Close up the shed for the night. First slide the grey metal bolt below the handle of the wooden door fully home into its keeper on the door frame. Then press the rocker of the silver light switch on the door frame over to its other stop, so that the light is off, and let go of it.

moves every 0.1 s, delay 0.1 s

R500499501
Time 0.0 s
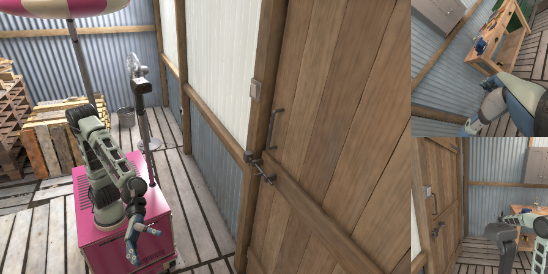C531 R453664363580511441441534427081t513490603i518589604m503590605r489590602l476588586e365614481

Rm500499500
Ri498500500m500484499r500491501l500498501
Ri496500500m500463488r500464495l502480506
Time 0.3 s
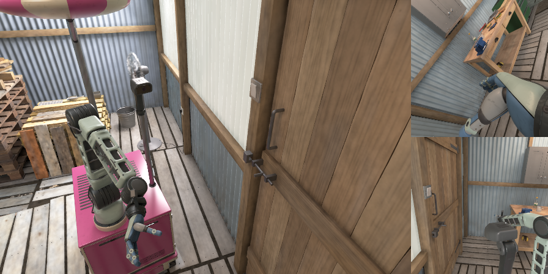C531 R453664363580511441441534427081t513490603i517589604m503586605r489588602l476587586e365614481

Ri496500500m501453468r502446473l505455497
Ri497500500m502464463r502456456l506448473
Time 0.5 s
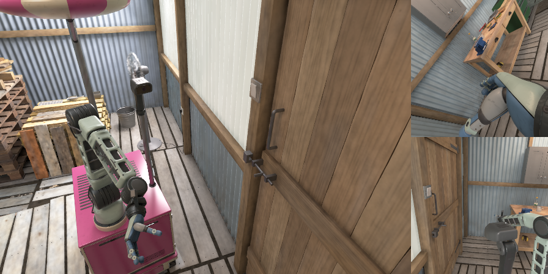C531 R453664363580511441441534427065t513490603i514589604m504546585r490543588l479555589e365614481

Rm502483472l504466460
hold
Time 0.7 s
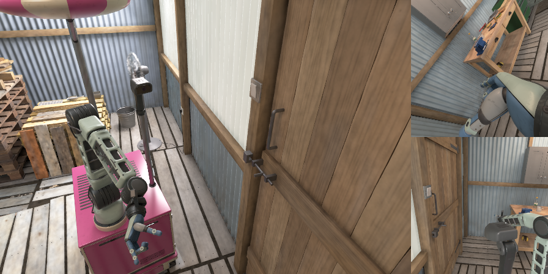C531 R453664363580511441441534427061t513490603i513589604m505537569r491533564l482532565e365614481

Rm500498494l500500487
Rm500500496r500500498l501500498
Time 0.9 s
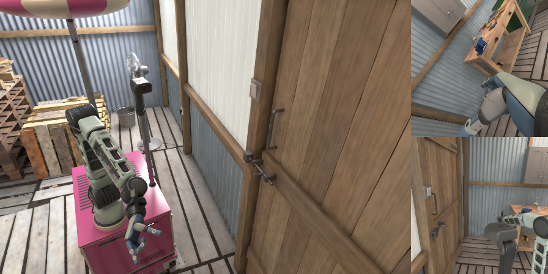C531 R453664363580511441441534427060t513489603i513589604m505536565r491533559l482532552e365614481

R501498504499499500500r500500498l500500498
R504498509497496501500
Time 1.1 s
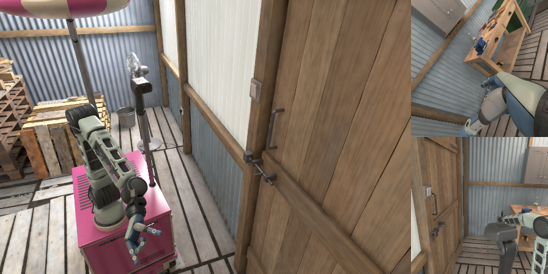C531 R453664364580511441441534427061t513489603i513589604m505536563r491533558l482532552e364614481

R509498515494493502500r500500498
R514497521492491503500
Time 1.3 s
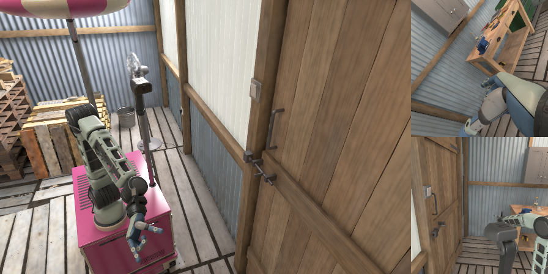C531 R456663368584510446446528421061t513489603i513589604m505537562r491533557l482532551e364614482

R517497525491489504500
R518497528490488504500r500500499
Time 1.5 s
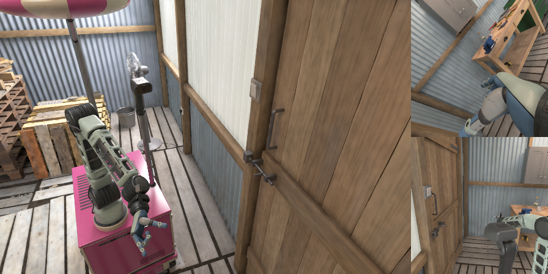C531 R460663374588509453452520415061t513489603i513589604m505537562r491533557l482532550e363614484

R519497529489487504500
R520496529489486505500r500501499
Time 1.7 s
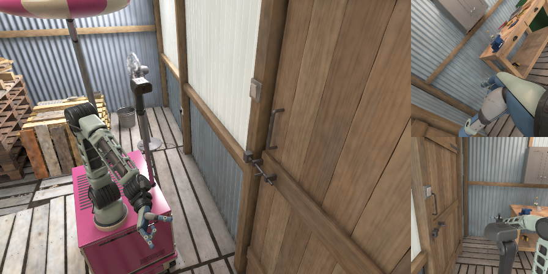C531 R464662379591508459458514410061t513489603i513589604m505537562r491533556l482532550e362614485

R519497527489486505500
R519497527489487504500
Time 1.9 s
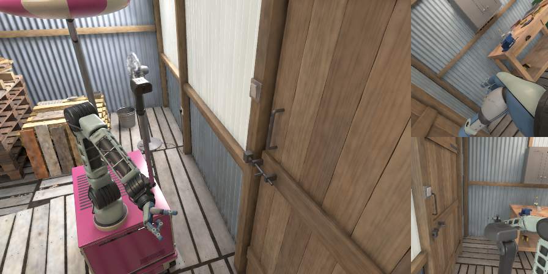C531 R469662386595509470470502405061t513489603i513589604m505537562r491534556l482532550e361614486

R519498527489487504500
R519497527489486504500
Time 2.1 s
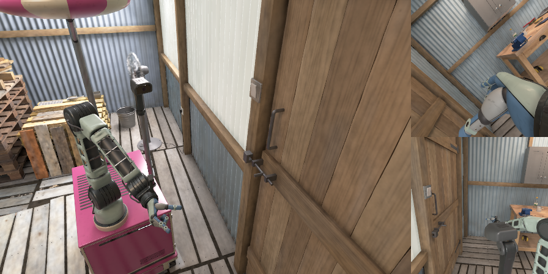C531 R472662391597509477477496403061t513489603i513589604m505537562r491534556l482532550e361614486

R519497525489486505500
R519498525489487505500
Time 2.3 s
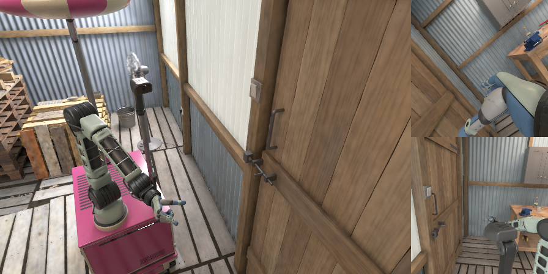C531 R477661397598511486488487402061t513489603i513589604m505537562r491534556l482532550e361614486

R520498525489486504500
R520498524489486504500
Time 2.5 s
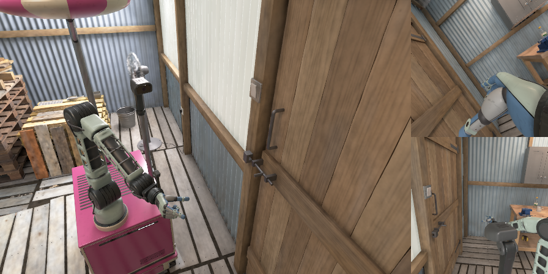C531 R481661403599514495498478402061t513489603i513589604m505537562r491534556l482532550e362614485

R520498523489486504500
R520498523489486505500
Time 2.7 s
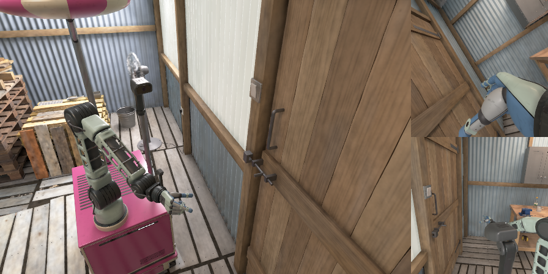C531 R487661409598518506512468406061t513489603i513589604m505537562r491534556l482532550e363614484

R520497522489487505500
R521497522489487504500
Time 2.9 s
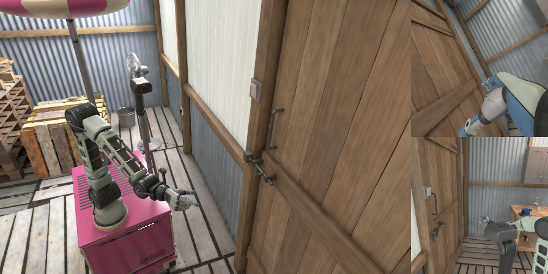C531 R491661414596522514522461411061t513489603i513589604m505537562r491534556l482532550e364614483

R521498522489486504500
R521498521489486504500
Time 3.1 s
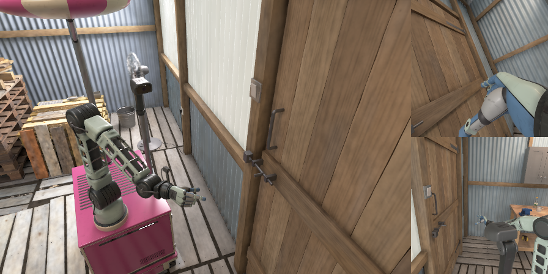C531 R496661419594527522533455417061t513489603i513589604m505537562r491534556l482532550e366614482

R521498520489487504500
R522499520489487504500
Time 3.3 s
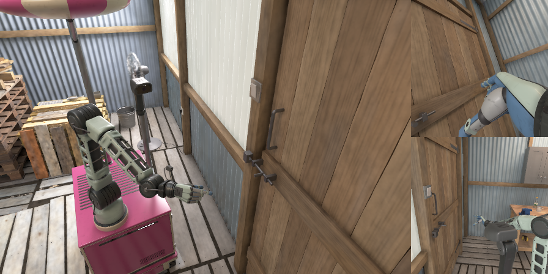C531 R499661423591531527540451423061t513489603i513589604m505537562r491534556l482532550e369614480

R522498520489486504500
R523498519489486505500
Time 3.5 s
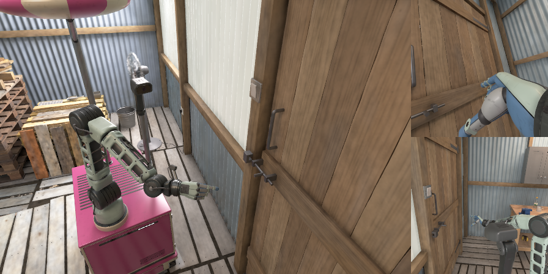C531 R504661427587536534549446432061t513489603i513589604m505537562r491534556l482532550e372615478

R524499518489487505500
R524500518489487504500
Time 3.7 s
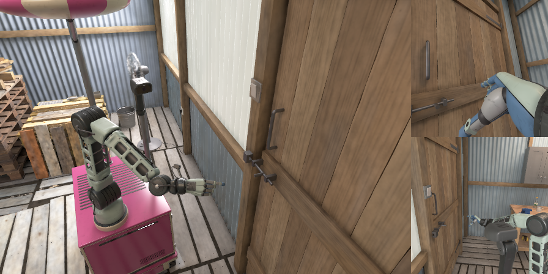C531 R511661432580544540560442445061t513489603i513589604m505537562r491534556l482532550e375615476

R524500518489487504500
R525501517489487504500
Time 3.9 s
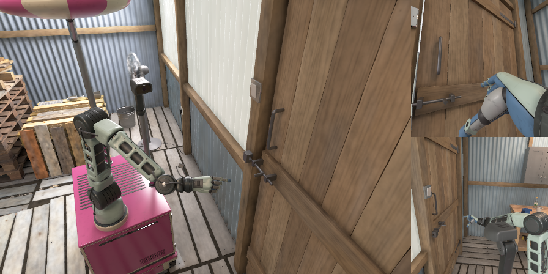C531 R516662436575550544567439456061t513489603i513589604m505537562r491534556l482532550e379616473

R526502516489486504500
R526503515489486505500
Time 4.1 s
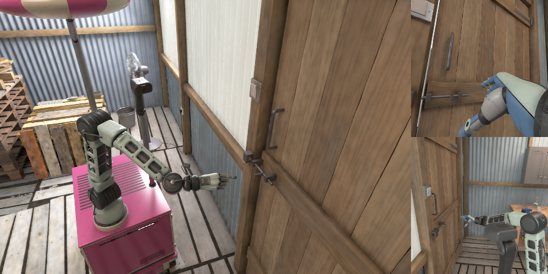C531 R521663439570555546571439466061t513489603i513589604m505537562r491534556l482532550e384618470

R526505514490487505500
R528506514489487504500
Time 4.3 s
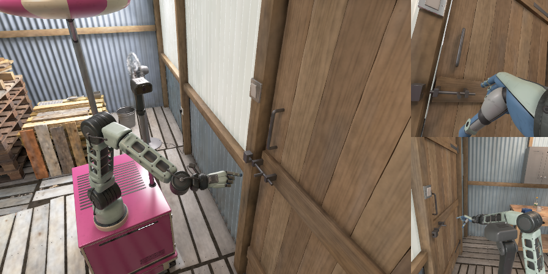C531 R526664442562561548576439478061t513489603i513589604m505537562r491534556l482532550e389619467

R527509512489487504500
R523510509491489504500
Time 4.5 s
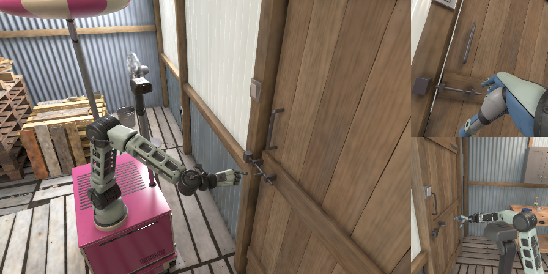C531 R532666445555567549580440492061t513489603i513589604m505537562r491534556l482532550e396622464

R518509506493491503500
R513507503495493502500
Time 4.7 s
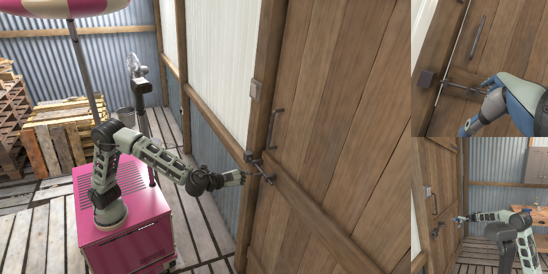C531 R536669446550572549582442500061t513489603i513589604m505537562r491534556l482532550e401624462

R507504502497496501500
hold
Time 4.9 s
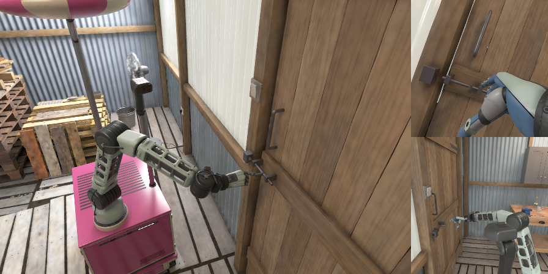C531 R538670446548573548582443505061t513489603i513589604m505537562r491534556l482532550e403625460

hold
hold
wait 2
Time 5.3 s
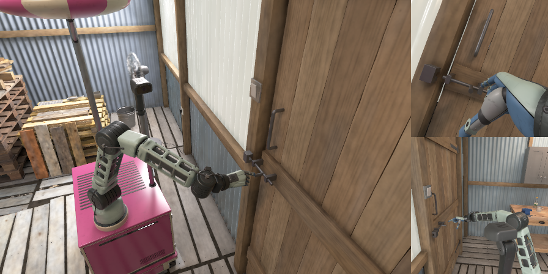C531 R538670446548573548582443505061t513489603i513589604m505537562r491534556l482532550e403625461

R498497501
hold
R499498501
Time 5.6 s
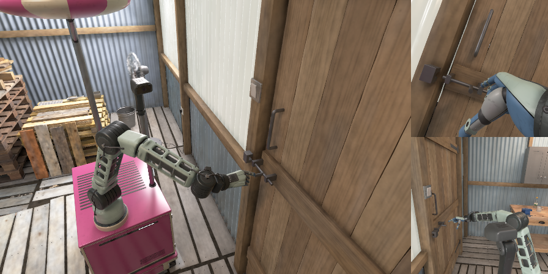C531 R538670446548573548582443505061t513489603i513589604m505537562r491534556l482532550e403625461

hold
hold
R504504502
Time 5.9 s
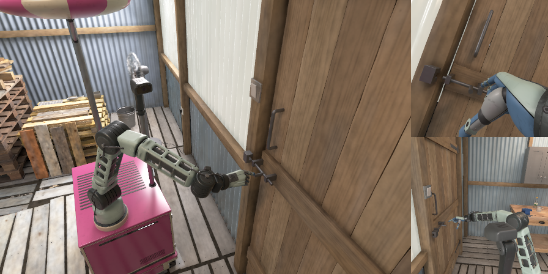C531 R538670446548573548582443505061t513489603i513589604m505537562r491534556l482532550e403625461

R510510502
R514516502
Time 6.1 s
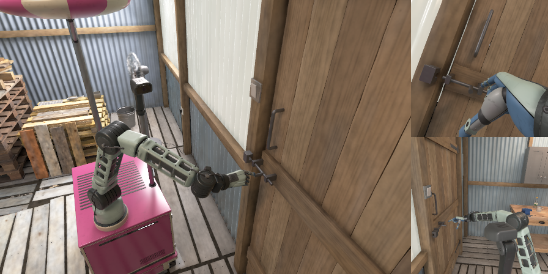C531 R540672447548573548582443505061t513489603i513589604m505537562r491534556l482532550e405626460

R516518504500500499500
R515517507
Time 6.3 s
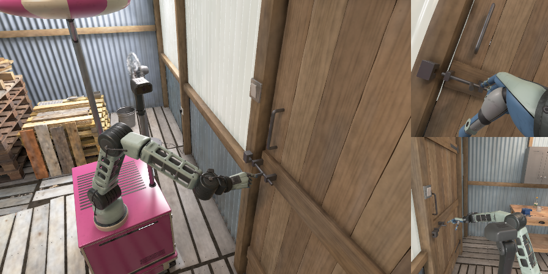C531 R544677447548573548582443505061t513489603i513589604m505537562r491534556l482532550e409628458

R512513509
R505508512
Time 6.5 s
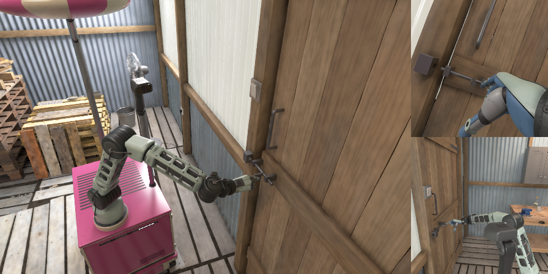C531 R546680449548573548582443505061t513489603i513589604m505537562r491534556l482532550e411630458

R499502514
R496499514
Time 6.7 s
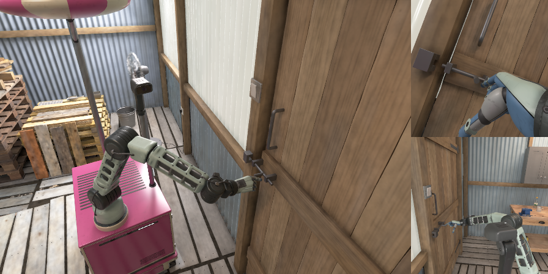C531 R547681452548573548582443505061t513489603i513589604m505537562r491534556l482532550e411630458

R495499515
R494499519
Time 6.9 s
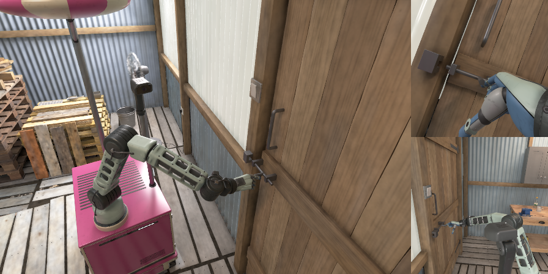C531 R547681454549573548582443504061t513489603i512590603m505537562r491534556l482532550e410629460

R493499521
R493498523
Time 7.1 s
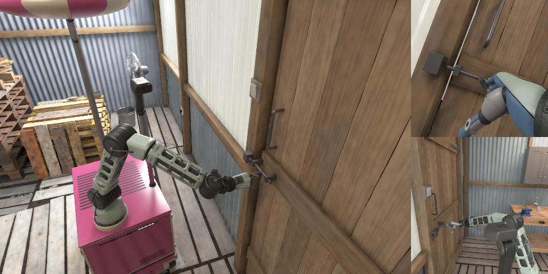C531 R545681458549573548582443504061t513489603i511590603m505537562r491534556l482532550e408627461

R493499522i502499501
R494499519
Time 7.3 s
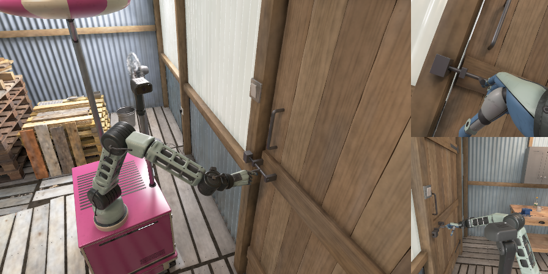C531 R544681462549573548582443504061t513489603i511589603m505537562r491534556l482532550e407626463

R495499516i503499501
R496499514
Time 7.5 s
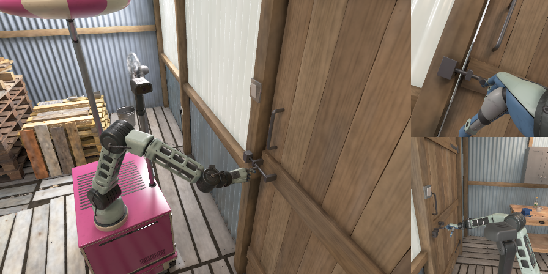C531 R543681466549573548582442504061t513489603i512589604m505537562r491534556l482532550e405625464

R497499512
R497499510i504498501
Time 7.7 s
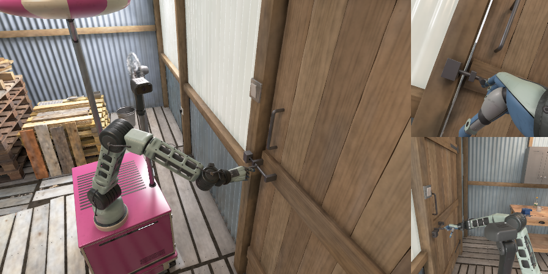C531 R542681467549573548582443503062t513489603i509591602m505537562r491534556l482532550e405625465

Ri506497502
Ri507495503
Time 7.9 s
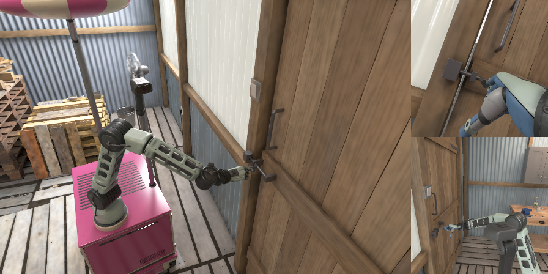C531 R542681467549573549582443503063t513489603i508592602m505537562r491534556l482532550e404625465

Ri508495503
R500498506i509493504
R502498500i510493504e504501502
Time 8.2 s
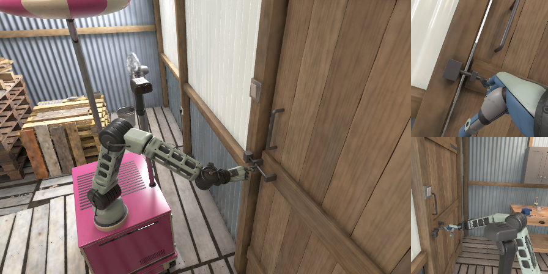C531 R542681467549572549582443503062t513489603i509592602m505537562r491534556l482532550e405625465

R503497492
R501488484i508495502
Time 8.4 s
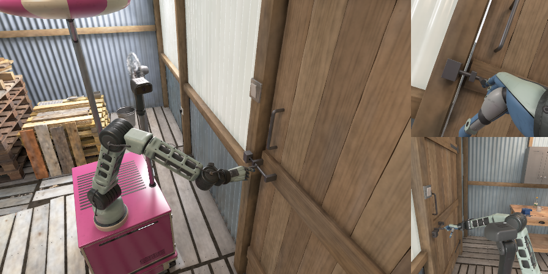C531 R543681466549572549582443503060t513489603i513588604m505537562r491534556l482532550e406625465

R497476479
R490464488497501496500i498502499
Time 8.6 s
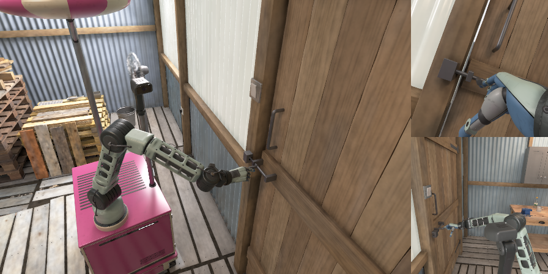C531 R543676461548573549582443504057t513489603i519582606m505537562r491534556l482532550e405625464

R484455502496503493500i495506498
R481451511495504491500i495507497
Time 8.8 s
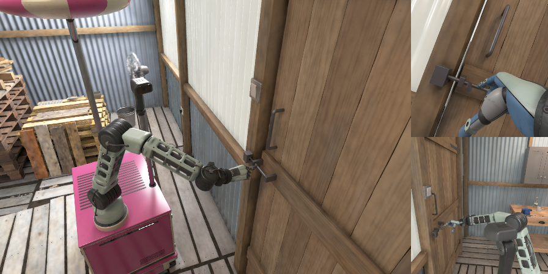C531 R541669460552572546580440505057t513489603i518582606m505537562r491534556l482532550e399623467

R482451514495505491500i496506498
R484452517495505491500
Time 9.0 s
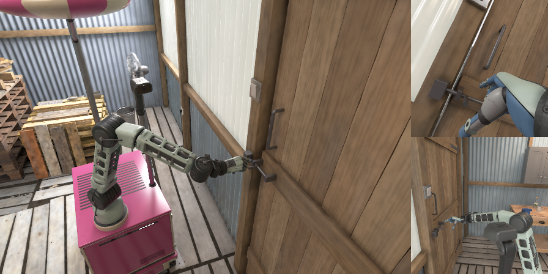C531 R536656463560569541574433504059t513489603i514586605m505537562r491534556l482532550e392619471

R485452519495504491500i499503499
R487451520495504491500
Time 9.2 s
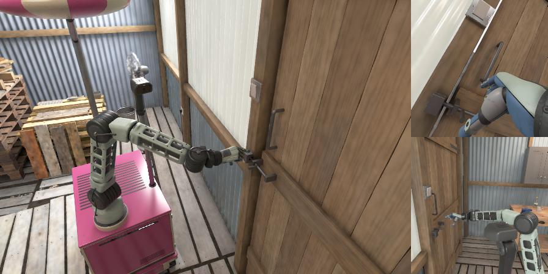C531 R533645467566566536570428504060t513489603i513588604m505537562r491534556l482532550e386617475

R489453519496504491500
R489451520495504491500
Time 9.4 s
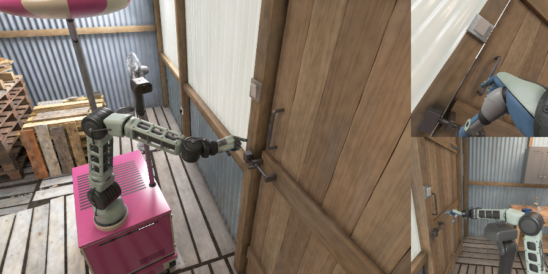C531 R531637470570564533566425504061t513489603i513589604m505537562r491534556l482532550e381616478

R491451521495504491500
R493451522495504490500
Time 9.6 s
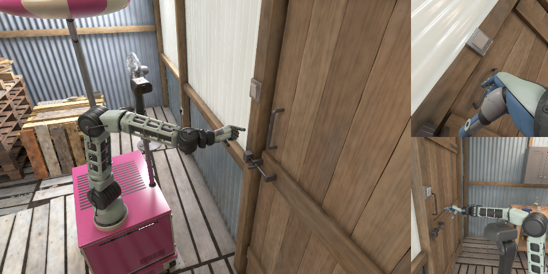C531 R529624475576559527560420506061t513489603i513589604m505537562r491534556l482532550e376615481

R496453521495504491500
R499451522495504491500
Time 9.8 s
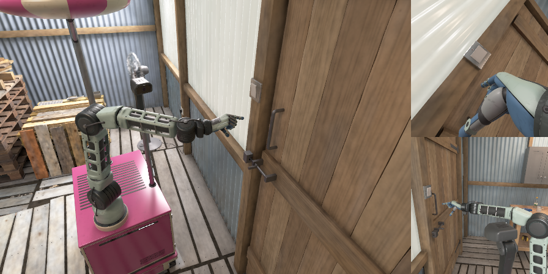C531 R528613479581554523554416507061t513489603i513589604m505537562r491534556l482532550e374615483

R503454522496504491500
R510459521497503493500
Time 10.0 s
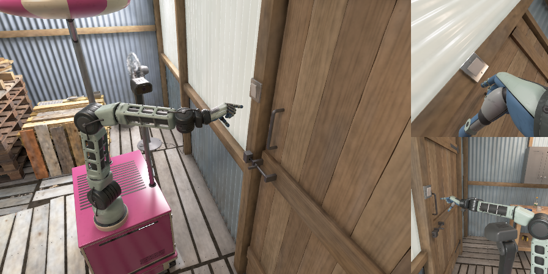C531 R529603484585549518549413508061t513489603i513589604m505537562r491534556l482532550e374615483

R515467518
R516480513
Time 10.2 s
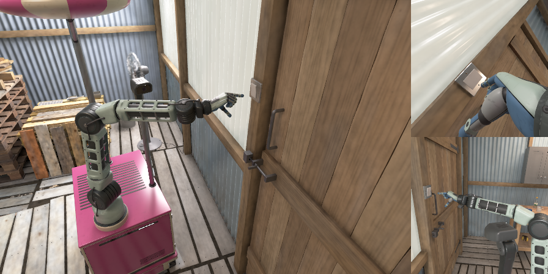C531 R532596488586547517547412509061t513489603i513589604m505537562r491534556l482532550e378615483

R513489509500500499500
R508496505
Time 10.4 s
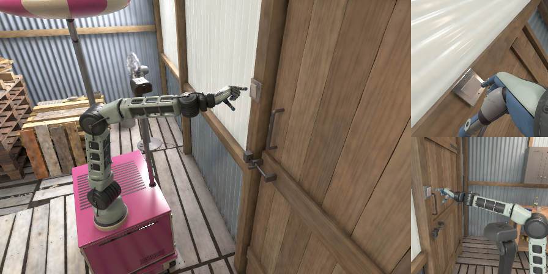C531 R535594490587547517546412509061t513489603i513589604m505537562r491534556l482532550e381616482

R502498502
hold
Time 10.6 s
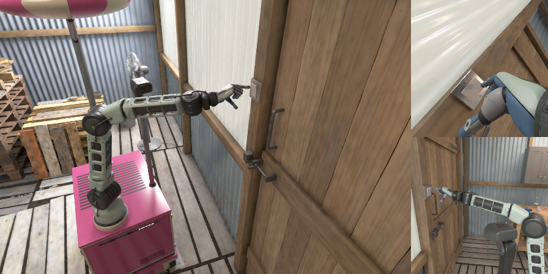C531 R536593490587547517546412509061t513489603i513589604m505537562r491534556l482532550e382616482

hold
hold
R499499501
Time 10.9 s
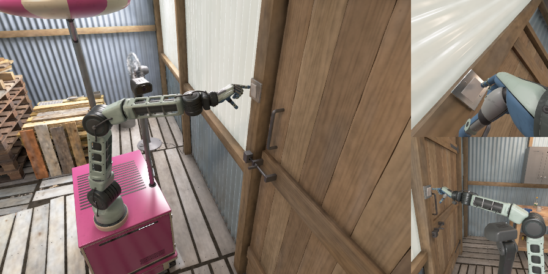C531 R536593490587547517546412509061t513489603i513589604m505537562r491534556l482532550e382616482

R500499502
R503499502
R504499502
